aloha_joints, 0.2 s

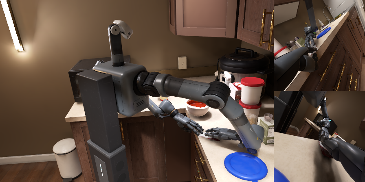R joints 32 92 -95 76 -3 77 33, 329 -437 895, -3 39 -92, 10 92 39, 15, tips 58 103 74, 31 128 111, 6 141 112, -20 131 109. L joints 53 20 -97 99 11 -21 46, 324 -239 882, 2 -32 -95, -10 94 -32, 38, tips 28 -82 91, 32 -132 108, 6 -142 111, -21 -135 106. Torso joints 748. Camera -639 -883 1675, 62 68 -38, 71 -70 -10
[0.925, 0.348, -1.700, 1.733, 0.192, -0.361, 0.803, 0.40, 0.028, -0.082, 0.091, 0.032, -0.132, 0.108, 0.006, -0.142, 0.111, -0.021, -0.135, 0.106, 0.550, 1.612, -1.654, 1.324, -0.051, 1.346, 0.571, 0.15, 0.058, 0.103, 0.074, 0.031, 0.128, 0.111, 0.006, 0.141, 0.112, -0.020, 0.131, 0.109, 0.748]

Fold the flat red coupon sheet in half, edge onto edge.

[0.941, 0.341, -1.710, 1.728, 0.211, -0.370, 0.806, 0.38, 0.028, -0.082, 0.090, 0.031, -0.130, 0.110, 0.006, -0.141, 0.112, -0.020, -0.131, 0.109, 0.572, 1.583, -1.655, 1.265, -0.089, 1.386, 0.573, 0.17, 0.058, 0.103, 0.074, 0.032, 0.130, 0.109, 0.006, 0.141, 0.113, -0.021, 0.131, 0.109, 0.748]
